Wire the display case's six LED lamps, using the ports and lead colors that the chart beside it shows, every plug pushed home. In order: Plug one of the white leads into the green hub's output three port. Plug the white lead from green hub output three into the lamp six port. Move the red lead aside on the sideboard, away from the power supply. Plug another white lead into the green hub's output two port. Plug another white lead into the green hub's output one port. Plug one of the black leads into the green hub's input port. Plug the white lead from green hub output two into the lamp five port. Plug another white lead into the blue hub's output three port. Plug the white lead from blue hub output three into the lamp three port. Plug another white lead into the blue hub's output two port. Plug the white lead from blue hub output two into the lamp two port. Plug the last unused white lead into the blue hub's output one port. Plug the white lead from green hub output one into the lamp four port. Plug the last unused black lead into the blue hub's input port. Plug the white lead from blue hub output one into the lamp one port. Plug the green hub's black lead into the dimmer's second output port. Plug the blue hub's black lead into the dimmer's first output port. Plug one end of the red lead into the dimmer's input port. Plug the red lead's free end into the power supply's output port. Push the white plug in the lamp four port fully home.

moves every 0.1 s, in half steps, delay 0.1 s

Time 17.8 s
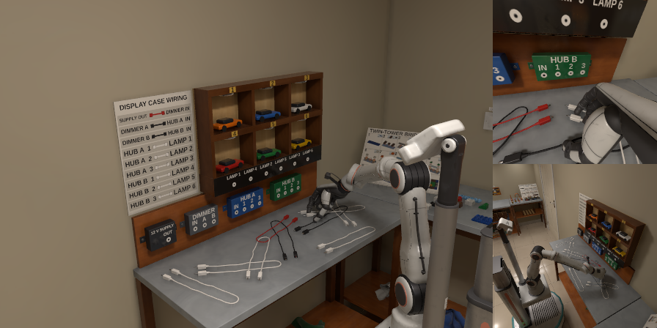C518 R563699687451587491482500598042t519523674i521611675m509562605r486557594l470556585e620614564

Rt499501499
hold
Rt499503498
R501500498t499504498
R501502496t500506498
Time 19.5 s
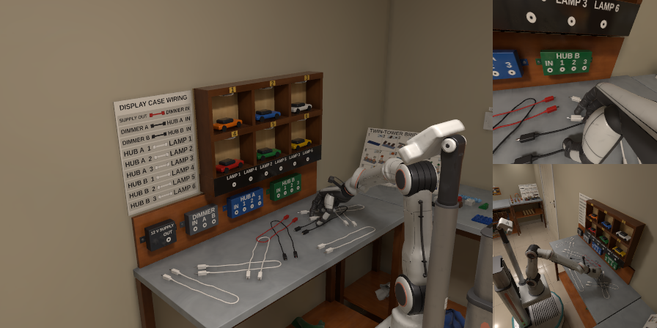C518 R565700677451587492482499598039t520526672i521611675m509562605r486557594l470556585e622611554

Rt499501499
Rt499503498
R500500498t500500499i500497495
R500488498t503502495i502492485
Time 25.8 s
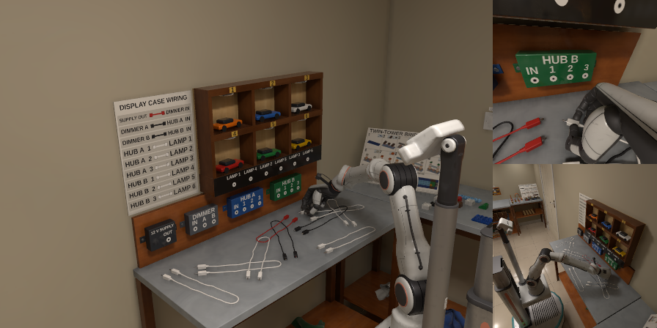C518 R556705700451587491482500598000t525551654i526581656m509562600r486557590l470556581e617620578

Rm500500496r500500496
Ri501495498m500500496r500501496l500501497
Rt500506498i501494497m500500496r500501496l500501497
Rt500507497m500500496r500501496l500501497
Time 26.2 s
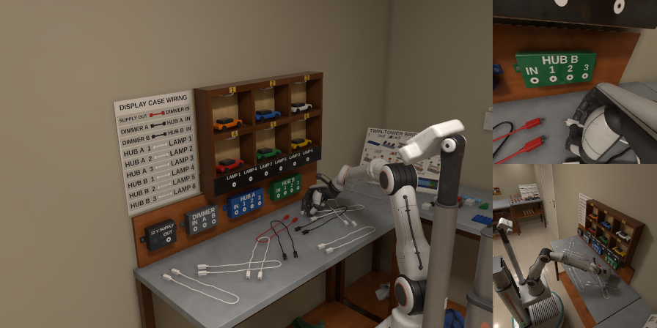C518 R556705700451587491482500598000t525551654i526581656m509562595r486558585l470558577e617620578

Rt501508497i502492496m500500496r499501496l500501497
Rt501509496m500501497l500501497
Rt501510496i502490495m500501497r499502498
R500500498m500502498
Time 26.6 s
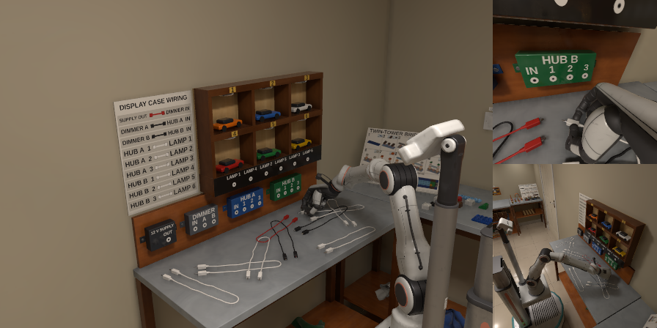C518 R556705700451587491482500598000t525551654i527580656m509562591r486558581l469559573e617620578

Rt501511496r500502499
Rr500502499
R500492498t501514494i502487493
R500470498500502500500t502516493i503484492
R501448498500504500500t502513494i503487493
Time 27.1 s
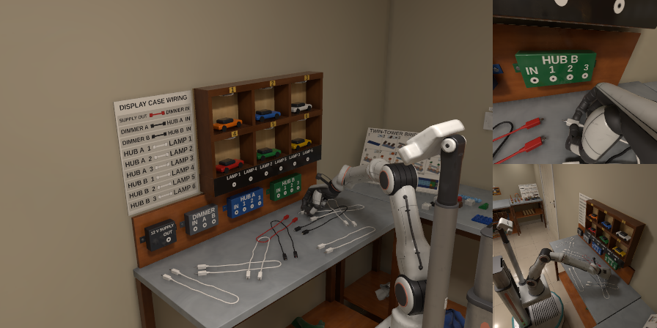C518 R556704700451587491482500598000t524552654i526581657m509564589r486561579l469559572e617620577

R507442496499510494500i502487493
R511452495495516489500t502514494i501486492
R511464495495520487500t502516493i502484491
R513470495496524484500t503516492
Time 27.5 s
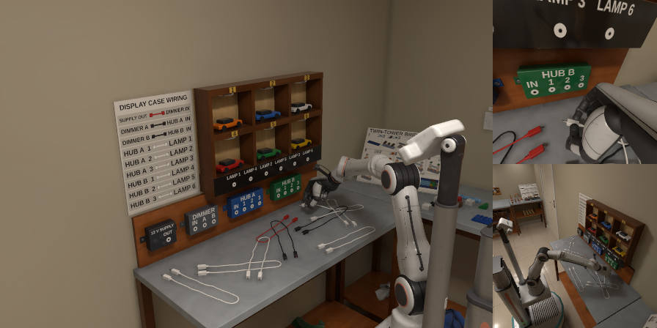C518 R558693700454589494492503600000t524552654i526580657m509564589r486561579l469559572e617617572

R513476493498524484500
R513478495501526485500
R513484495502526485500
R513484495504526484500
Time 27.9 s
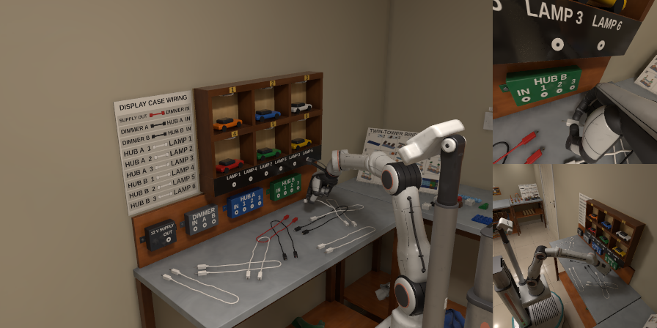C518 R561689700462593501511504599000t524552654i527580657m509564589r486561579l469559572e615615567

R513486495507526486500
R513486493509526485500
R513490493513526485500
R511490495515526486500
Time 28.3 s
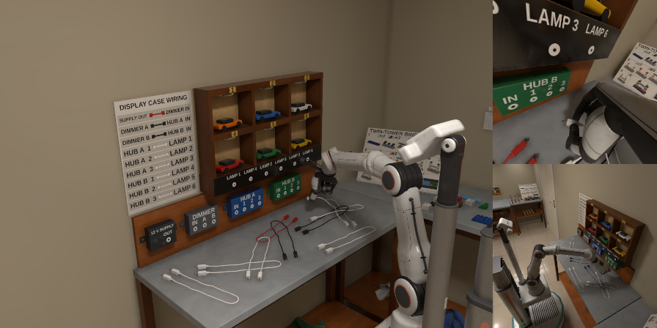C518 R564686699473595513531496595000t524552654i527580657m509564589r486561579l469559572e614614562

R511490495516526488500
R511494495517526487500
R511494495521524486500
R512494497526524487500
